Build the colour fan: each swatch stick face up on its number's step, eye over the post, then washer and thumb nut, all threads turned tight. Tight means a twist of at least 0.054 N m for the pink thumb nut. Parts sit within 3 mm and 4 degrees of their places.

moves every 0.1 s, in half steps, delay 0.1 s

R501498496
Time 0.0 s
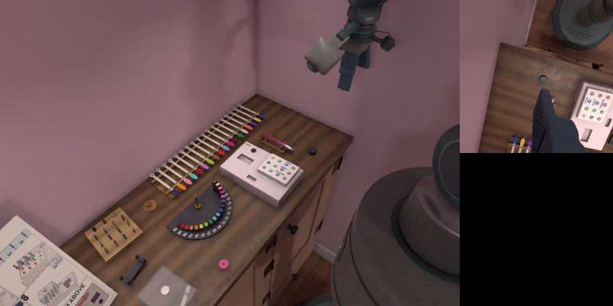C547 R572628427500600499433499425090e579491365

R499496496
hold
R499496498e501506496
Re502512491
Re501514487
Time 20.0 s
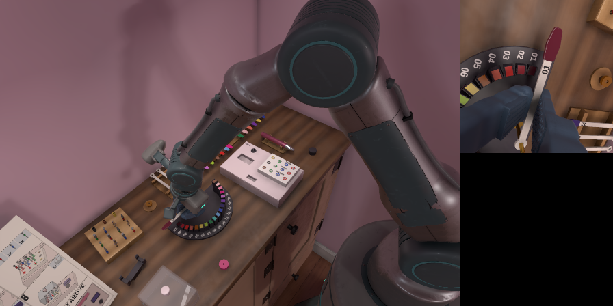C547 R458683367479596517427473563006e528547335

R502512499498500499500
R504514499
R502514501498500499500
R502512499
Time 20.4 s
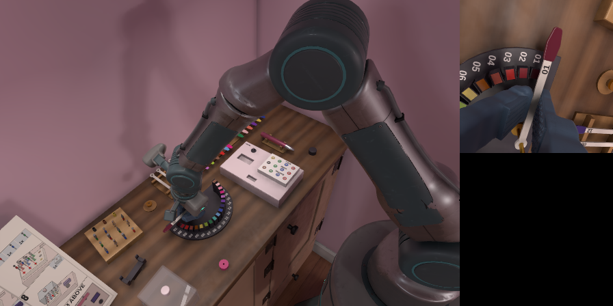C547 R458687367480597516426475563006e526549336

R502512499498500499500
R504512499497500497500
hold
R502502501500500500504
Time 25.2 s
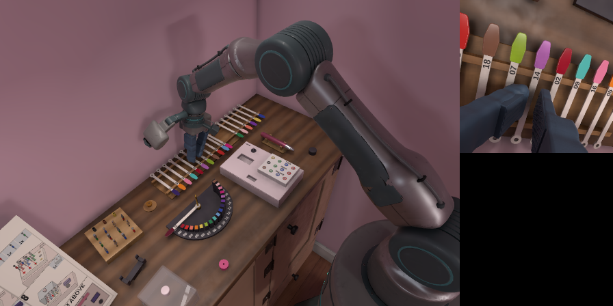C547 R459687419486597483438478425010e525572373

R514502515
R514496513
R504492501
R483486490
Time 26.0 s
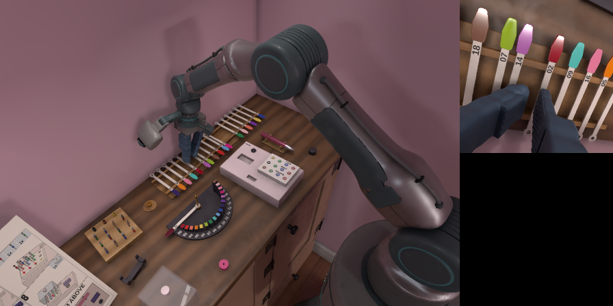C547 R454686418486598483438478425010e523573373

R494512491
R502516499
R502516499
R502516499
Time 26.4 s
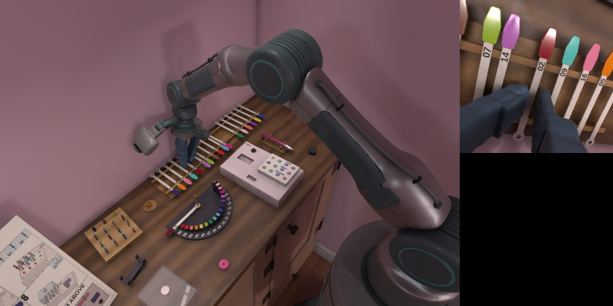C547 R452690416486598483438478425010e521575372

R501514498
hold
hold
R501502498500500500497
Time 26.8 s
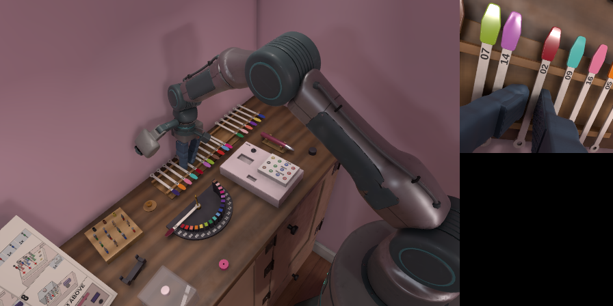C547 R452691416486597483438478425010e521576373

hold
hold
R501502498500500500497
hold
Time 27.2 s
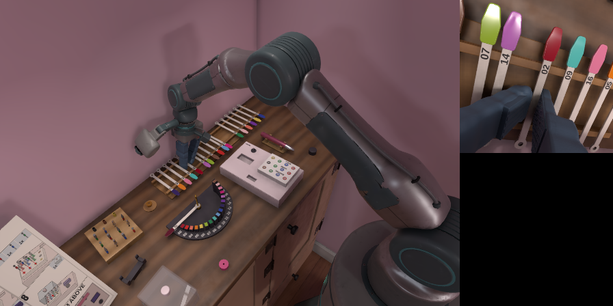C547 R452691416486597483438478425007e521576373

hold
R501488498
R501472498500502500500
R504438491500506500500
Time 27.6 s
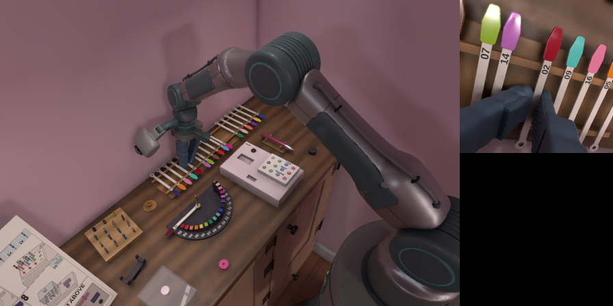C547 R452690416486597482438478425006e521576373

R508414481502514499500
R511400464504528499500
R517408446503542497500
R520430425501560498500
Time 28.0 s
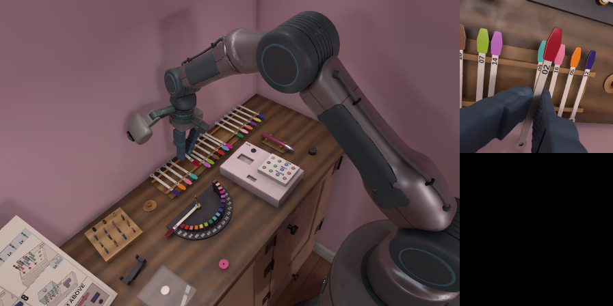C547 R454674411484598486427479435006e525565366

R521458408501574498500
R520480394502582499500
R517492390503588503500
R510496390502588506500
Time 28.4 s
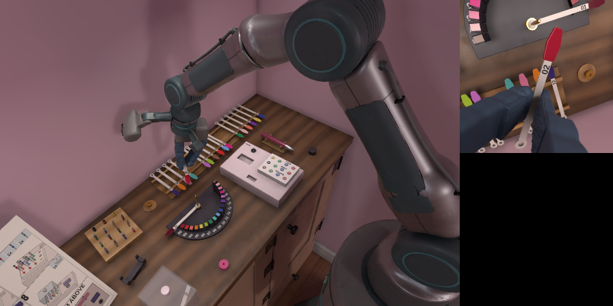C547 R458666392481598498404481481006e534549351

R506498395498582509500
R501506411498570509500
R502516429498556509500
R499528451498538507500
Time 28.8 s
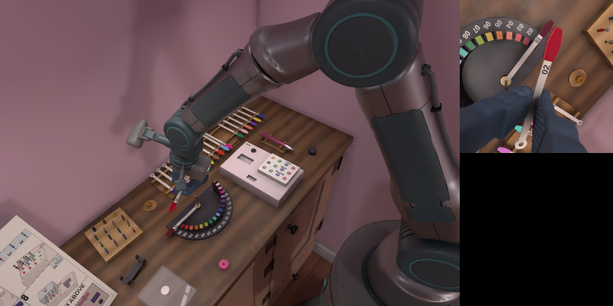C547 R459667372477597510409475534006e538541336

R500538469499524504500
R501534487
R503522495
R504510499498500501500
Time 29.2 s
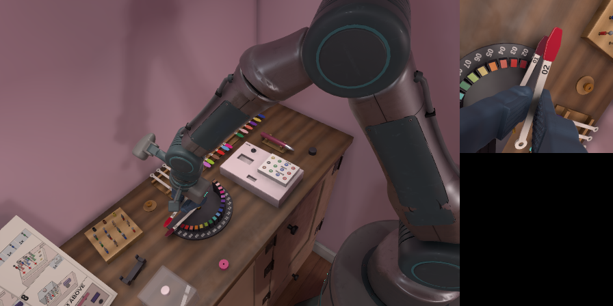C547 R458674366476596514416473547006e535542333

hold
hold
R502496501
R502496501501502502500
R504500501
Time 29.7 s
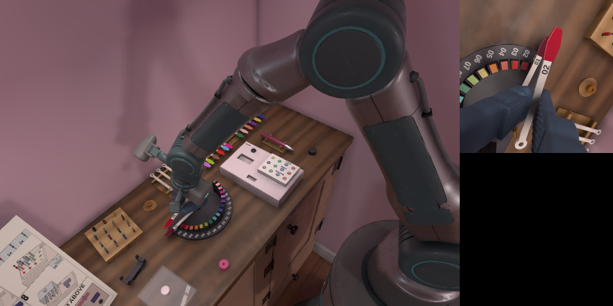C547 R458675366476596513416473547006e534543334

R504502499
R504502499
hold
hold
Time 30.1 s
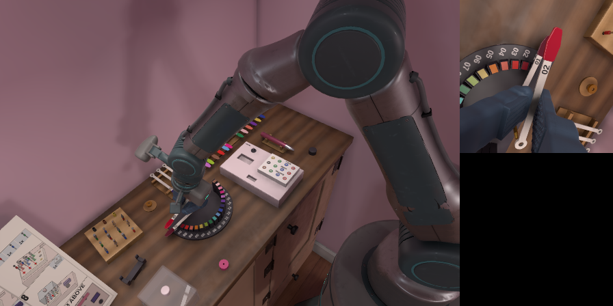C547 R459676366476596513417472548006e534543334

hold
hold
hold
R502496501
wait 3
R504500499
R508502498
R508504498
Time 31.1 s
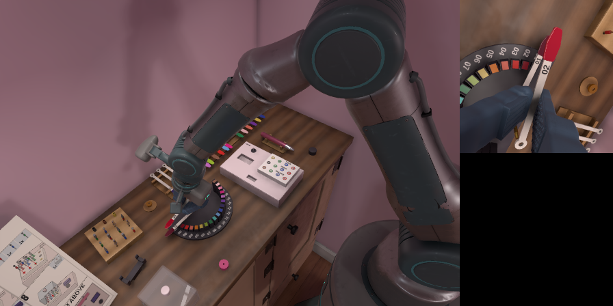C547 R459676366476596513417472548006e534543334

R506506498
R504508499
R504510499
R504508499
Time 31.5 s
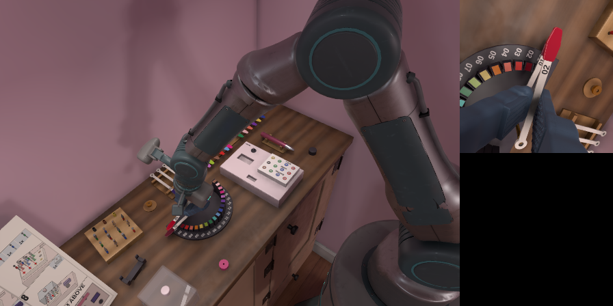C547 R459678366476596513417472548006e533543334

R502504499
R502502501
R502502501
R504502499
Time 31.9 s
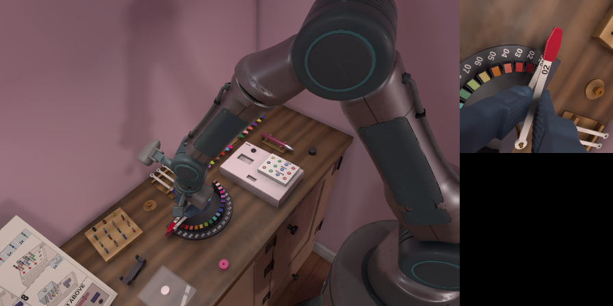C547 R459679366476596513417472548006e532544334

hold
hold
hold
R502502499
R502508501
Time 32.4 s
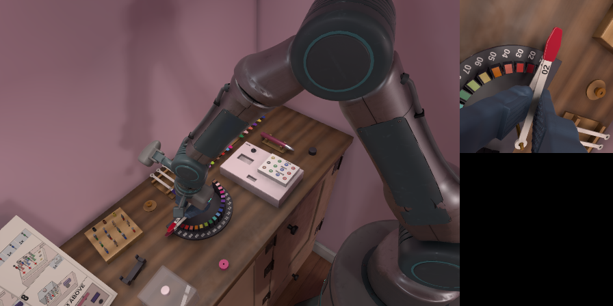C547 R459680366476596513417472548006e532544335

R502512501
R502512499
R502512499
R502512499
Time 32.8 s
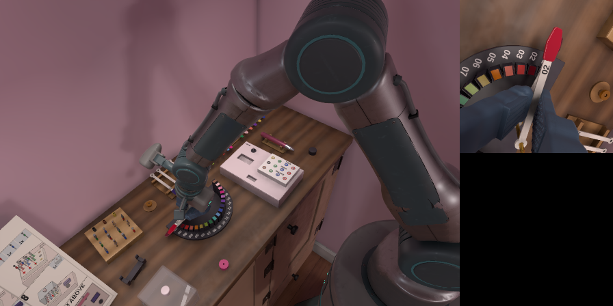C547 R459683366476596513417472548006e530545335

R504512499
R504510499
R502510499
R502510499
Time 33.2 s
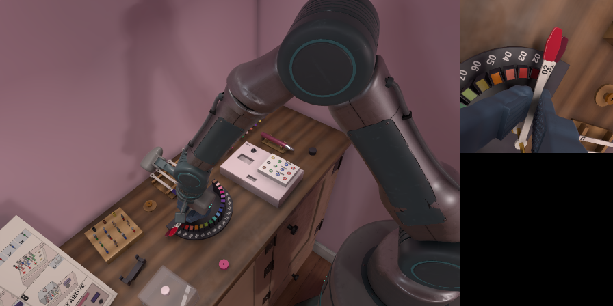C547 R460686366476596513417472548006e528547336

R502506501
R502502501500500500504
hold
hold
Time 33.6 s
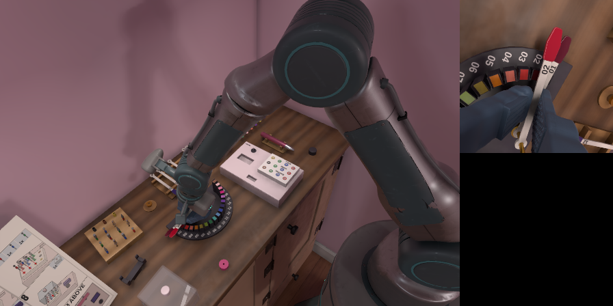C547 R459687366476596513417472548009e527548336

hold
hold
hold
R504484499
R504466499
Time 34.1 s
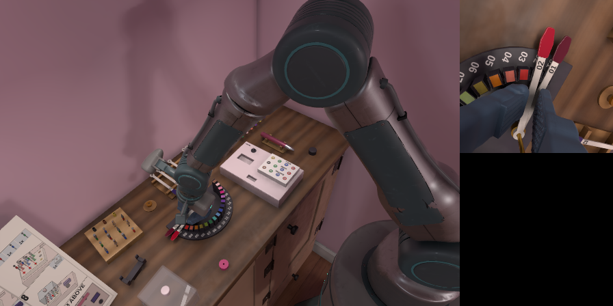C547 R459687366476596513417473548010e527548336

R504438499
R502416501
R507408511500494500500
R510414524499486498500
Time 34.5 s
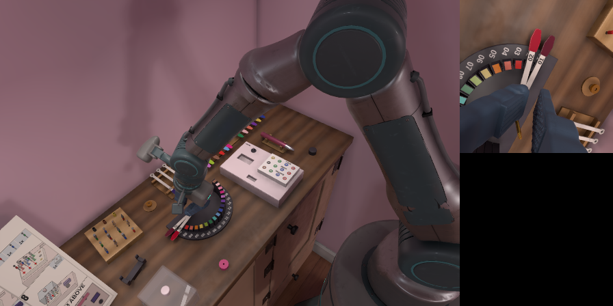C547 R460674366476596514417472548010e534543334

R518440545500474494500
R524466566500464492500
R530488591500450492500
R533494609500440492500
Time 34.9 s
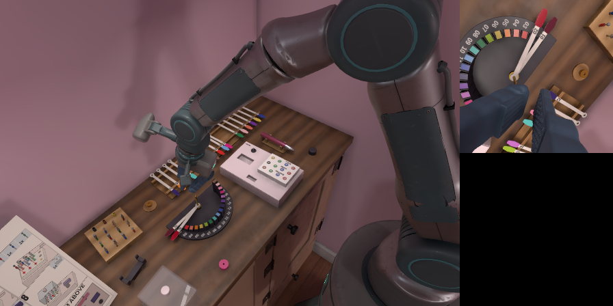C547 R463663377478597508407476529010e542539335

R532498622502432493500
R529498627500430494500
R524500630501428496500
R519504629499428498500
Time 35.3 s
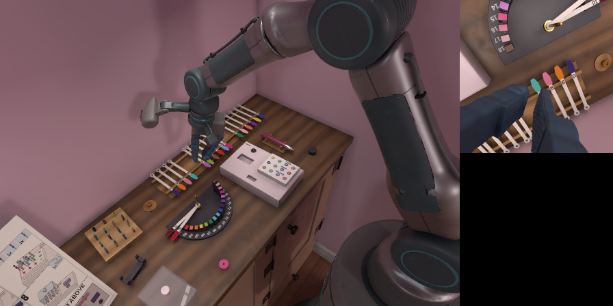C547 R469663406481598496405481476010e540547354

R514518625498430501500
R510532617499434502500
R505552598499444502500
R501564576499456502500
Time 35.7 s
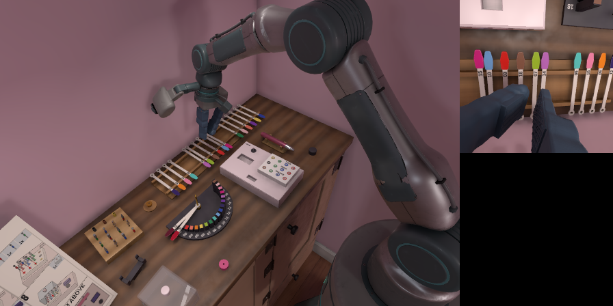C547 R471668428484598486424479439010e537558369

R501566551501472502500
R500556531501482502500
R501538512
R501524502502498501500
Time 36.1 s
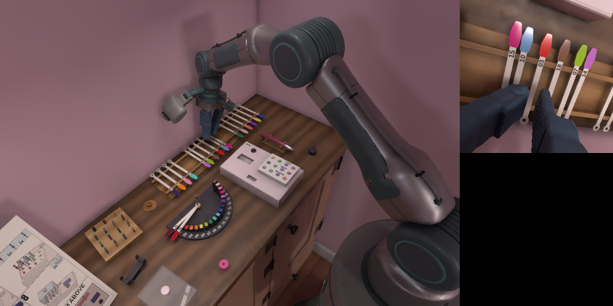C547 R471681438486597482437477426010e532574381

R499508498
hold
R499498498
hold
hold
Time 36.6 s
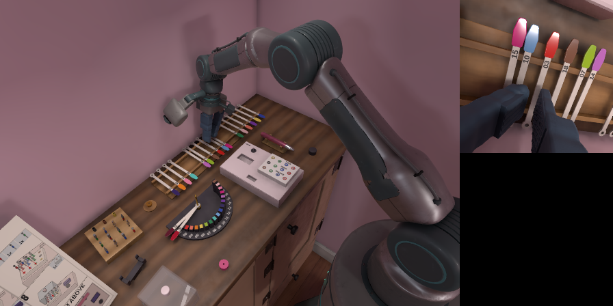C547 R471684438485597483437477425010e532575382

hold
R501498496
R498498494
hold
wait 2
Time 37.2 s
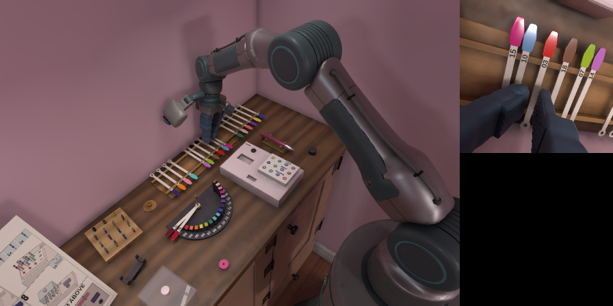C547 R471684438485597483437477425010e532575382

R512502499
R521508501
R526510504
R523510502500498500500
R515512500
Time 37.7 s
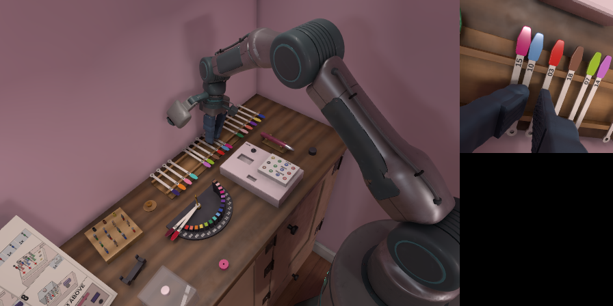C547 R474685439485597483437477425010e533575383

R508514500
R510508508
R514502515
R511496512
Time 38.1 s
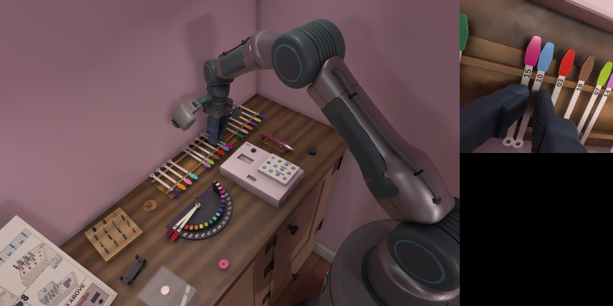C547 R476688440486597482438477425010e534576384

R502494501
R483486490
R466482480
R457488472
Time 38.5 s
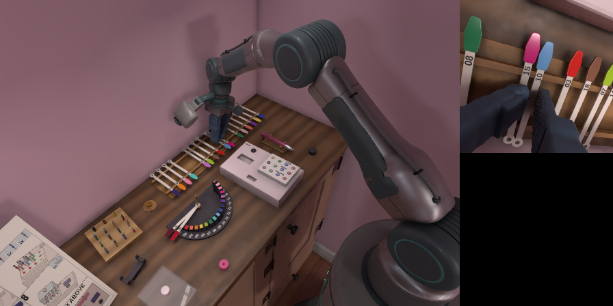C547 R477687441485597482438477425010e534576385

R463496470
R478506479
R493512489
R499516498
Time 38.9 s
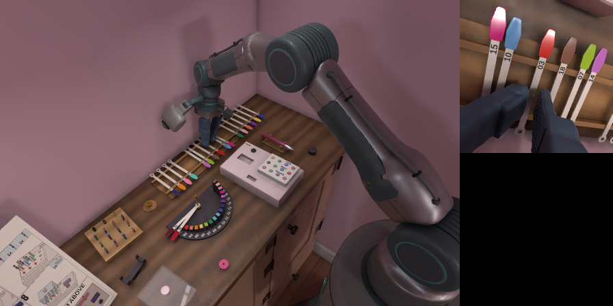C547 R469687436486597483438478425010e530577382

R500516500
R501516498
R501514498
R501508498
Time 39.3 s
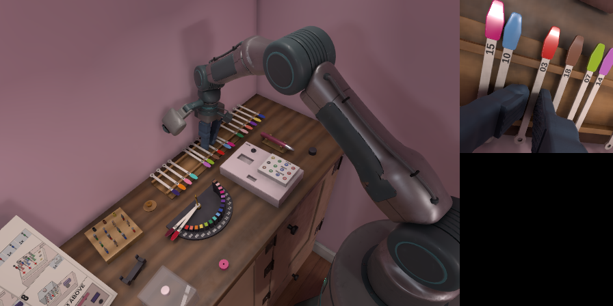C547 R469691436486597482438477425010e530579383

hold
hold
R501504498500500500497
hold
hold
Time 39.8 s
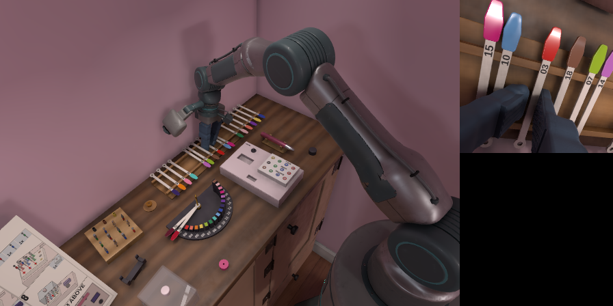C547 R469691436486597482438477425010e529579383

hold
hold
R501502498502500499497
hold
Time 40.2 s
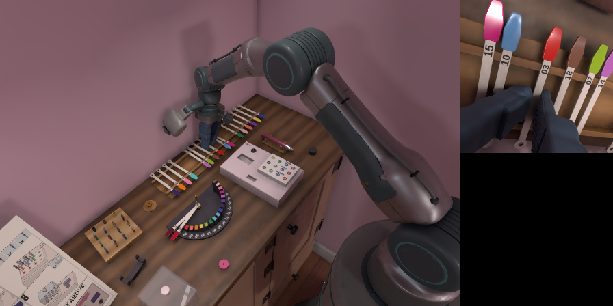C547 R469691436486597482438477425007e529579383

hold
R501490498
R501472496
R501438489501504502500
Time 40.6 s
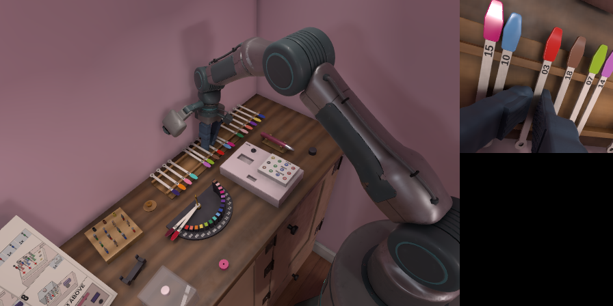C547 R469691436486597483438478425006e529579383

R502412477500510500500
R503398456502520499500
R504402435501530498500
R501418411501542498500
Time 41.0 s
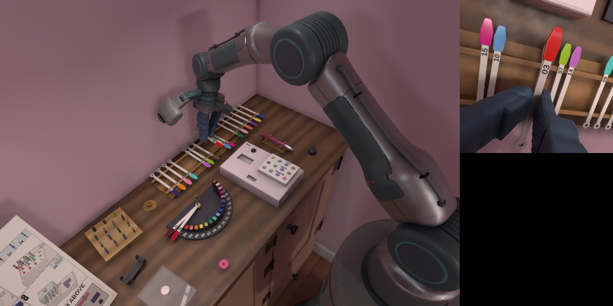C547 R469676432485598484432478430006e533568376

R500442390501552498500
R494470375502558499500
R491488370500562500500
R486496367499564502500
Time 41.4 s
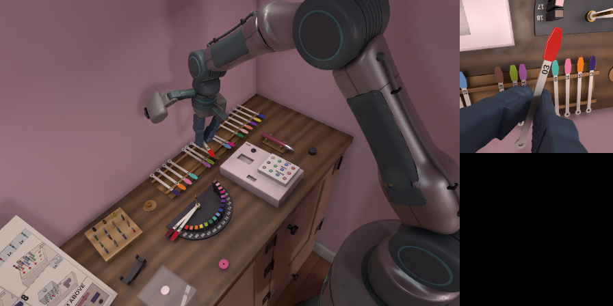C547 R469664407481598494410480462006e540547354

R482498368499564504500
R479498373500562506500
R475502380498558507500
R476514401498550507500
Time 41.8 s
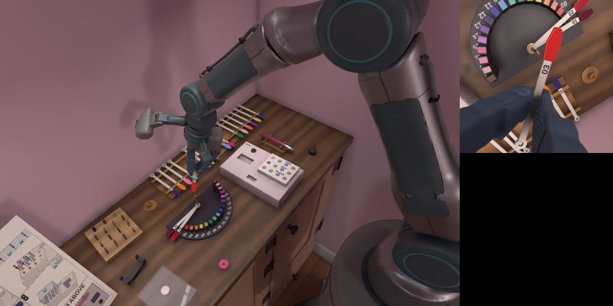C547 R465664384478597502403478501006e542541342

R479528421497540505500
R486542446497526505500
R491546465497516503500
R498538484499508502500
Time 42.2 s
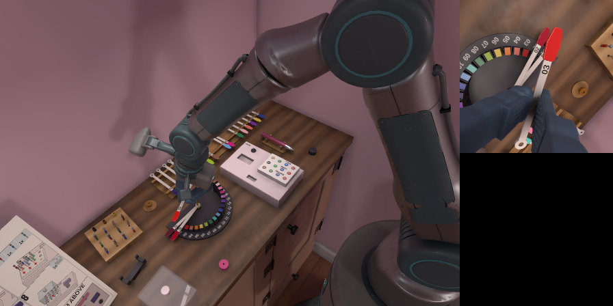C547 R461669367476597509408474529006e539540334

R501522496
R504508499
hold
hold
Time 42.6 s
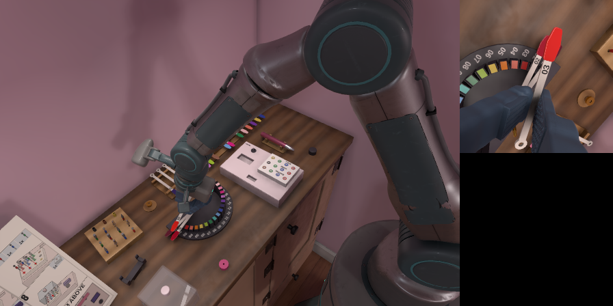C547 R460675365475596509409474533006e535542334

R502498501
hold
R504500499
R504502499498498501500
R504502499
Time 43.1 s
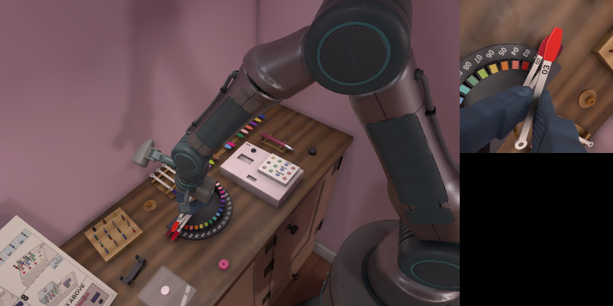C547 R460676365475596509409474532006e535542334

hold
hold
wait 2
R504498501
R505498503
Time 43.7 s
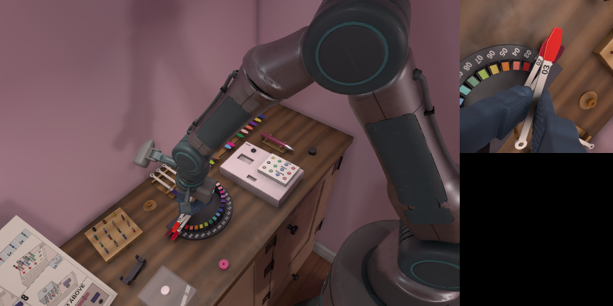C547 R460676365475596508409474532006e535542335

hold
R502496501
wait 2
R504498499
R506502498
